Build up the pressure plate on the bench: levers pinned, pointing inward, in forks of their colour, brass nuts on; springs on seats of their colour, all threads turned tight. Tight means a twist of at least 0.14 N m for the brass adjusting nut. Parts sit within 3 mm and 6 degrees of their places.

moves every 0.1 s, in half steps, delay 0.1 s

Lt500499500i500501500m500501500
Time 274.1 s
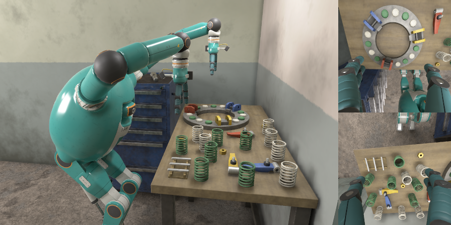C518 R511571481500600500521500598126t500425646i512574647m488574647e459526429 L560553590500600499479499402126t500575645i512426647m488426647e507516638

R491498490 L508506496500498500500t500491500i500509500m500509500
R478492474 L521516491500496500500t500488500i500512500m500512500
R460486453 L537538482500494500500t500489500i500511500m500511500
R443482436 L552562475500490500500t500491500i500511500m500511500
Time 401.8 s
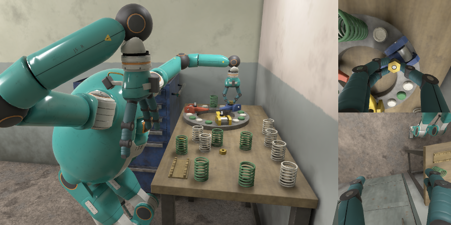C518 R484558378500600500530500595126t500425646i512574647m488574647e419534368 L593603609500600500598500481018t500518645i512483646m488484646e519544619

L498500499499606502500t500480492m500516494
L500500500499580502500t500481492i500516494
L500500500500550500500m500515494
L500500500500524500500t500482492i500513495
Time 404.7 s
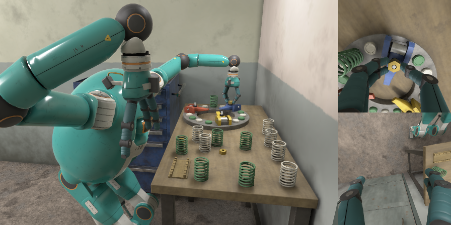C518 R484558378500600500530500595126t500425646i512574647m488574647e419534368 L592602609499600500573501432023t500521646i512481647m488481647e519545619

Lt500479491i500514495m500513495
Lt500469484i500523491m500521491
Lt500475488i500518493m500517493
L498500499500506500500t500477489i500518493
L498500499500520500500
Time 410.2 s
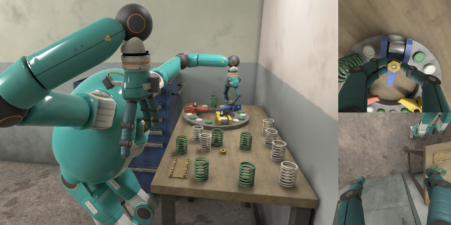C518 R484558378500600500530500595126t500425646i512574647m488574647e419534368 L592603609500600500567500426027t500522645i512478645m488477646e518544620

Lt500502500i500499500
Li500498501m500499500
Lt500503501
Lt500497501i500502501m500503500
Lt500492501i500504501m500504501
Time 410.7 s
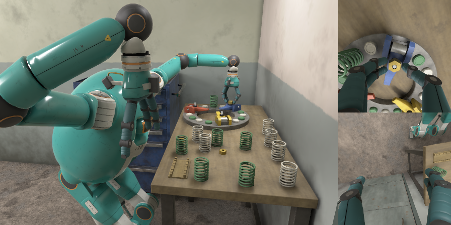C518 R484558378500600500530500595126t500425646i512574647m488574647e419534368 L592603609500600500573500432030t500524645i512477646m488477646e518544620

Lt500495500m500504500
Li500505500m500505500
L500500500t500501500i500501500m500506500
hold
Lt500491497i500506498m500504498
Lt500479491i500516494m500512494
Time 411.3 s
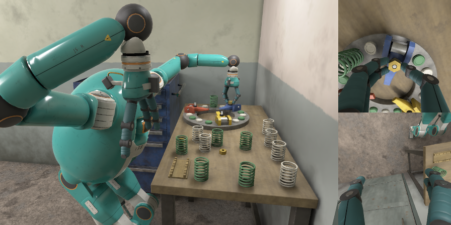C518 R484558378500600500530500595126t500425646i512574647m488574647e419534368 L592602609500600500573500432022t500521646i512480647m488482647e518544620

L503500499500502500500t500473487i500520492m500517492
L500500500500512500500t500476488i500520492
L500500500500524500500t500474486i500523490m500518492
L500500500500530500500t500471485i500525489m500521491
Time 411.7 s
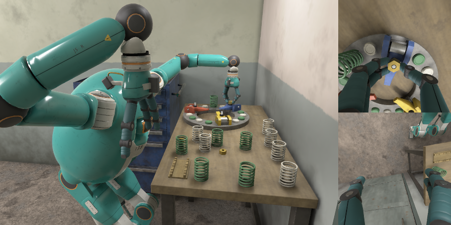C518 R484558378500600500530500595126t500425646i512574647m488574647e419534368 L592603609500600500571500429018t500517645i512481647m488484646e518545620

L500500500500530500500t500469482i500528487m500523489
L502500501500520500500
hold
hold
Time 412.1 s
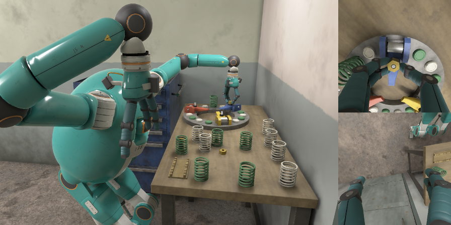C518 R484558378500600500530500595126t500425646i512574647m488574647e419534368 L592603608499600500557500418017t500517644i512481646m488484646e519545620

L502500501500482500500
L502500501501466498500
L502500501501474498500
hold
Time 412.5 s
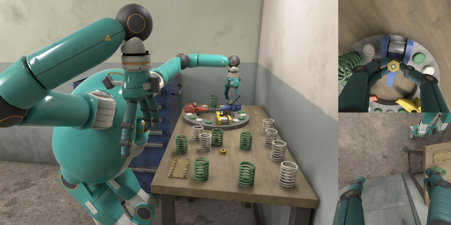C518 R484558378500600500530500595126t500425646i512574647m488574647e419534368 L592603608500600501569500428017t500516644i512482646m488484645e519545620

hold
Lt500477489i500521492m500518493
Lt500492497i500508498m500506498
Lt500501500i500499500m500499500
Lt500502500i500498500m500498500
L502498501t500503500i500497500m500497500
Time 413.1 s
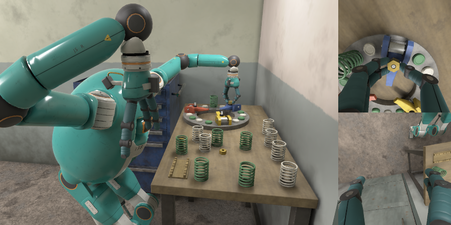C518 R484558378500600500530500595126t500425646i512574647m488574647e419534368 L592603608500600501570500429019t500518645i512481647m488483646e519545620

L502492501500496500500t500503500i500497500m500497500
L500480504500478500500t500506500i500496499m500495500
L500470511500456500500m500495500
L498468527500436500500t500504501i500498500
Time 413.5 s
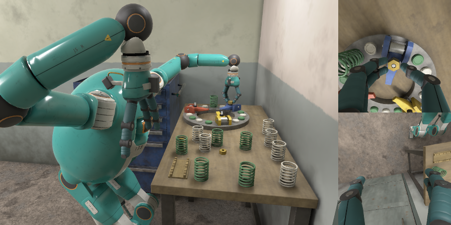C518 R484558378500600500530500595126t500425646i512574647m488574647e419534368 L593601609500600500575500434027t500522645i512477647m488478646e519545620

L497472542500422500500m500498500
L497480552500416500500
L496492556500418500500
L498504546500432500500
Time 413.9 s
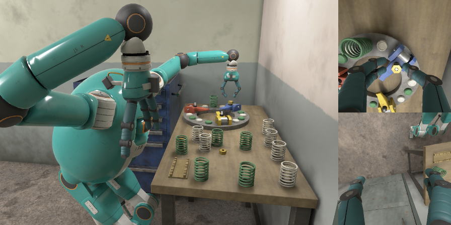C518 R484558378500600500530500595126t500425646i512574647m488574647e419534368 L592595615500600500597500474034t500526646i512475647m488475646e518544620

L500512530502452501500
L499512515502476501500
hold
L500500500
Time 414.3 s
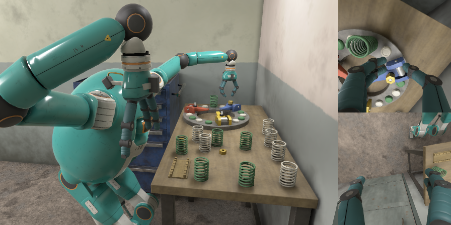C518 R484558379500600500530500595126t500425646i512574647m488574647e419534368 L592596624499600500598501519034t500526646i512475647m488475646e518544620

hold
L500498496t500501500i500499500
L494492481500498500500
L490486460
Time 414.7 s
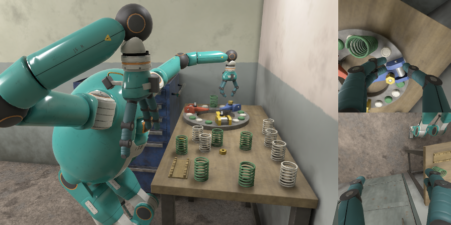C518 R484558378500600500530500595126t500425646i512574647m488574647e419534368 L592596624499600500598501520034t500526646i512475647m488475646e518544620

L481488426501496498500
L474492398501494498500
L471496384498494499500
L470498382497494501500
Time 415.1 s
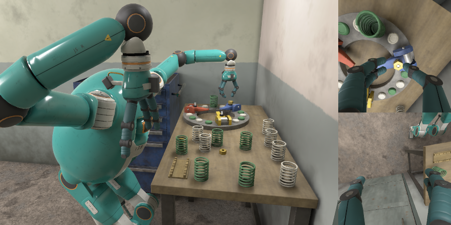C518 R484558379500600500530500595126t500425646i512574647m488574647e419534368 L589594612500600501597500522036t500527646i512474647m488475646e514540621

L469500379497492501500
L469500379500492500500
L469500379500492500500e533518487
L469502379498492499500e544520478
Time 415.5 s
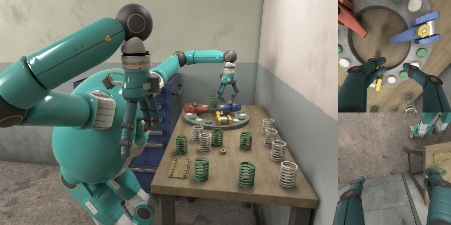C518 R484558379500600500530500595126t500425646i512574647m488574647e419534368 L581594583500600501596499528036t500527646i512474647m488475646e517542620

L471500378498492499500e554526471
L470502380497490501500e561530463
L469502379497490501500
L469502379499490502500
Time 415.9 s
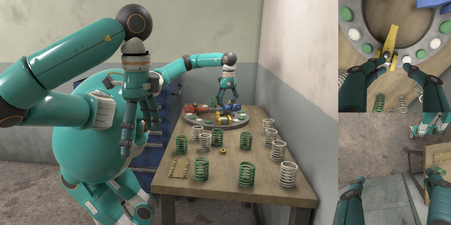C518 R484558378500600500530500595126t500425646i512574647m488574647e420534368 L574594557501600500594499534036t500527646i512474647m488475646e528547614

L469500379500492500500
L469500379498492499500
L469502379498490499500
L469502379497490501500e557502404
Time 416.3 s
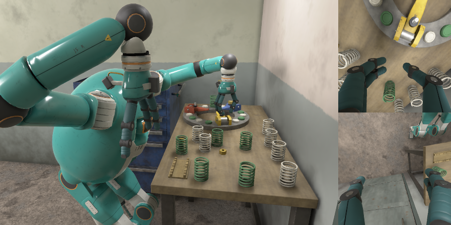C518 R484558378500600500530500595126t500425646i512574647m488574647e420534368 L567594530501600500592499540036t500527646i512474647m488475646e544554599

L469504379499492502500e547488402
L470508380500492500500e541492398
L469522384498492499500e534510393
L471538391498494499500
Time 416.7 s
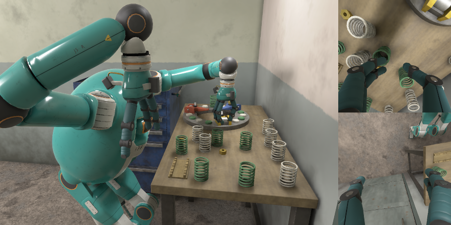C518 R484558378500600500530500595126t500425646i512574647m488574647e420535368 L561595504500600501589499546036t500527646i512474647m488475646e555554576

L477558412498494499500
L485568439
L492562469499496502500
L496546488
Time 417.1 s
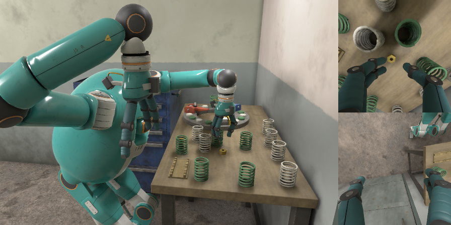C518 R484558378500600500530500595126t500425646i512574647m488574647e420534368 L556606485501600501587499549036t500527646i512474647m488475646e559560558

L499524497
hold
hold
L499518502498500499500t500499500i500501500
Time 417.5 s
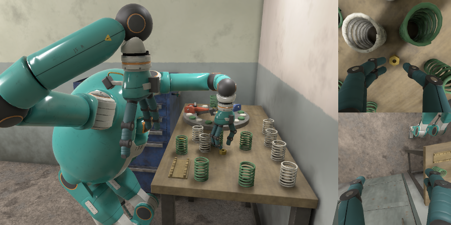C518 R484558378500600500530500595126t500425646i512574647m488574647e419534368 L555612483500600500586500550036t500527646i512474647m488475646e559563557

L499534502498502499500t500495499i500504499m500503500
L499536502t500498500i500502500m500501501
L500526500t500494498i500505499m500504499
L500514500t500501500i500500501m500500501
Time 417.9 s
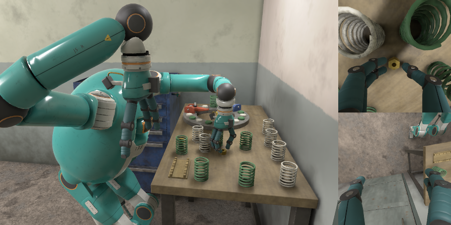C518 R484558379500600500530500595126t500425646i512574647m488574647e419534368 L555618483500600500587500550031t500524645i512476646m488476646e559566558

Li500499500m500499500
L500500500i500499500m500499500
hold
Lt500497500i500505500m500505500
Lt500496500
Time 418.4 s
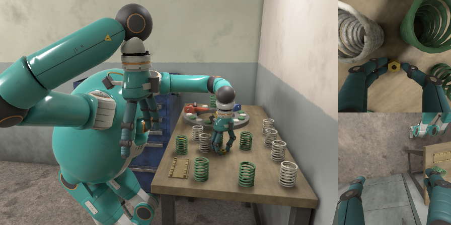C518 R484558378500600500530500595126t500425646i512574647m488574647e419534368 L555620483500600500587500550031t500525645i512476646m488476646e559567558

Lt500496500
Lt500496500i500504500m500505500
Lt500495499i500504499m500505499
Lt500482493i500514495m500514495
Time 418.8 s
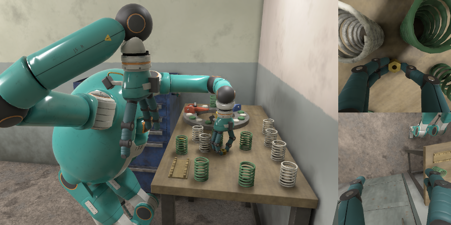C518 R484558378500600500530500595126t500425646i512574647m488574647e419534368 L555620483500600500587500550023t500521645i512481647m488481647e559567558

L501496498t500472485i500522490m500523490
L501480498t500473485m500523489
L500456500t500476489i500516494m500523491
L500424504500496500500t500484494i500510497m500519493
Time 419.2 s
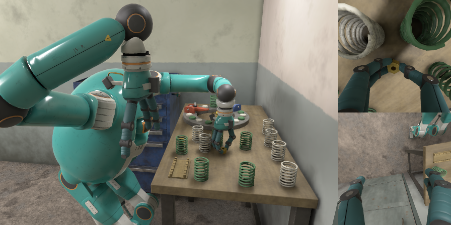C518 R484558378500600500530500595126t500425646i512574647m488574647e419534368 L555617483501600499587500550015t500516643i512487645m488481647e559567558

L501404513500492500500
L508410546500482500500t500482492i500511496m500521492
L516432583500474500500t500480491i500512495m500521491
L519458608500468500500t500481492i500511496m500520492
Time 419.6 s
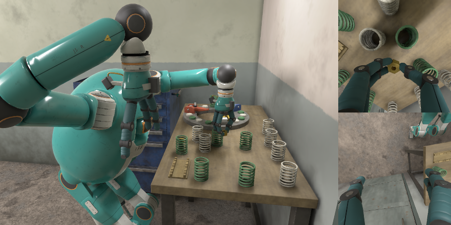C518 R484558378500600500530500595126t500425646i512574647m488574647e419534368 L556598490501600499582500558016t500517644i512487645m488482647e558557561

L520478617499466502500t500482492i500510496m500519492e467480611
L521490619499464502500t500483493i500509497m500518493e455478613
L521496619499464502500t500484493i500508497
L521498621501464503500t500485494m500517493
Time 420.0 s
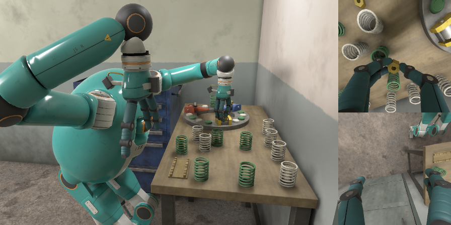C518 R484558378500600500530500595126t500425646i512574647m488574647e419534368 L560594512501600498567501575016t500517644i512487645m488481647e551552585

L521498619501464503500i500507497
L523498620500464500500
L522500617500466500500
L519504608500470500500
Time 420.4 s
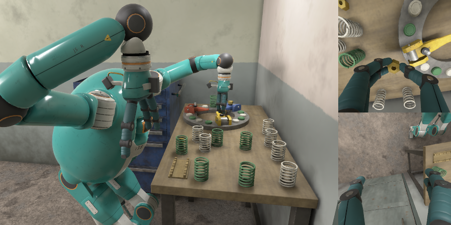C518 R484558378500600500530500595126t500425646i512574647m488574647e419534368 L566594541500600498541502591016t500517644i512487645m488481647e536548607

L516508594500476500500
L511510566500484500500
L508512541500490500500
L504508518502494501500
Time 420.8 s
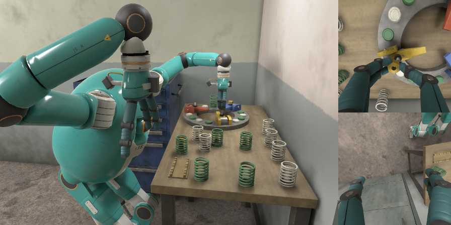C518 R484558379500600500530500595126t500425646i512574647m488574647e419534368 L569595559500600497526503597016t500517644i512487645m488481647e521543617

hold
L500500500
hold
L500500500501500498500
L498504499499500497500t500485494i500506498
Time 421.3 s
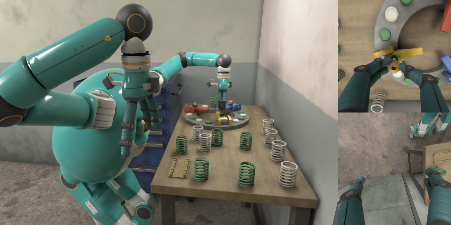C518 R484558378500600500530500595126t500425646i512574647m488574647e419534368 L569596561500600498524502597016t500517644i512487645m488481647e520542618

L494508500497502497500
L495508502499502497500
L497508501
L500510500
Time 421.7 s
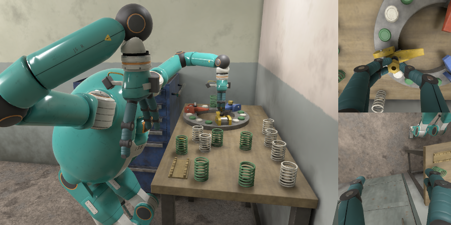C518 R484558378500600500530500595126t500425646i512574647m488574647e419534368 L568598561502600497525503597016t500517644i512486645m488481647e518542619

L500512500
L500512500
L500512500
L500510500
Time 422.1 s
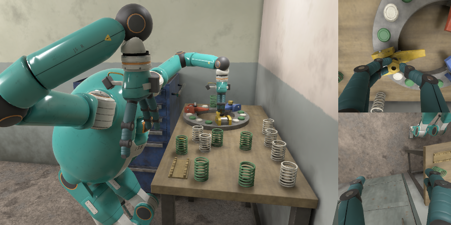C518 R484558378500600500530500595126t500425646i512574647m488574647e419534368 L568600561502600497525502597016t500517644i512486645m488481647e518542619

L500508500
hold
L500502500
hold
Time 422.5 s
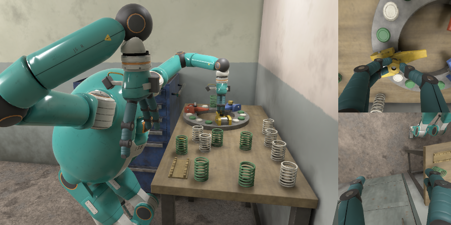C518 R484558378500600500530500595126t500425646i512574647m488574647e419534368 L568602561502600497525503597016t500517644i512487645m488482646e518542619

hold
L500502500500516500500
L502502501500538500500
L504502501500572500500
L504502501502602501500
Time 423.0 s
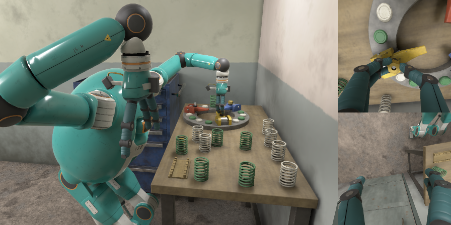C518 R484558378500600500530500595126t500425646i512574647m488574647e419534368 L568602561502600496543503590016t500517644i512486645m488482646e518542619

L506502502502616501500
L506500500500620500500
L507500498500620500500i500506499m500518493
L505500498500620500500
